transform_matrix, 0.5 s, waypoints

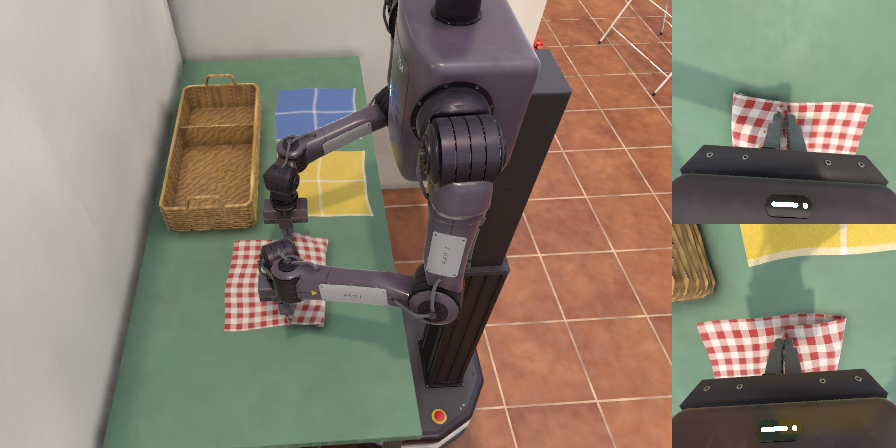R 368 -105 60, 0 0 -100, -100 0 0, 2. L 368 123 59, -1 0 -100, 100 0 -1, 8. Base. Camera 284 781 1149, -3 -64 -76, -100 5 0
right matrix: -0.003 -1.000 -0.001 0.368 -1.000 0.003 -0.003 -0.105 0.003 0.001 -1.000 0.060; gripper: 0.002
left matrix: 0.002 1.000 -0.009 0.368 1.000 -0.002 0.000 0.123 0.000 -0.009 -1.000 0.059; gripper: 0.008
base: 0.000 0.000 0.000

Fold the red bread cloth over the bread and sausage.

right matrix: -0.003 -1.000 -0.002 0.383 -1.000 0.003 -0.003 -0.106 0.003 0.002 -1.000 0.049; gripper: 0.036
left matrix: 0.001 1.000 -0.004 0.384 1.000 -0.001 -0.002 0.124 -0.002 -0.004 -1.000 0.048; gripper: 0.036
